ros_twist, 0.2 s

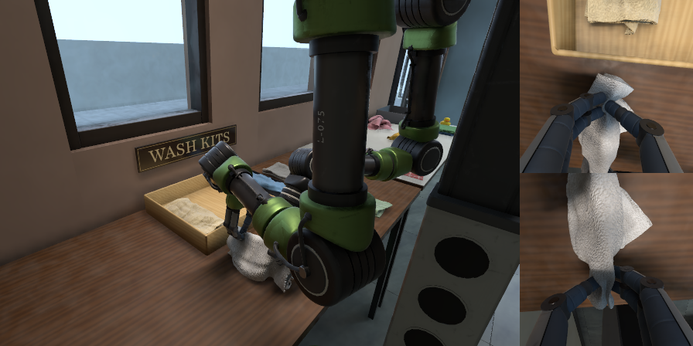R 197 77 77, 0 0 -100, -2 -100 0, 5, tips 0 -13 145, 12 10 147, -12 8 148. L 343 75 77, 0 1 -100, -2 -100 -1, 0, tips 0 6 145, 12 -9 148, -12 -10 147. Base. Camera -100 554 546, 57 -71 -41, -77 -64 4

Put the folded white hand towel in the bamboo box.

right_twist: {linear: {x: -0.003, y: -0.064, z: -0.043}, angular: {x: 0.00, y: 0.00, z: 0.00}}
right_gripper: {position: 0.000}
right_thumb: {thumb_x: 0.000, thumb_y: 0.000, thumb_z: 0.000}
right_index: {index_x: 0.000, index_y: 0.000, index_z: 0.000}
right_middle: {middle_x: 0.000, middle_y: 0.000, middle_z: 0.000}
left_twist: {linear: {x: -0.001, y: -0.066, z: -0.045}, angular: {x: 0.00, y: 0.00, z: 0.00}}
left_gripper: {position: 0.000}
left_thumb: {thumb_x: 0.000, thumb_y: 0.000, thumb_z: 0.000}
left_index: {index_x: 0.000, index_y: 0.000, index_z: 0.000}
left_middle: {middle_x: 0.000, middle_y: 0.000, middle_z: 0.000}
cmd_vel: {linear: {x: 0.000, y: 0.000}, angular: {z: 0.00}}
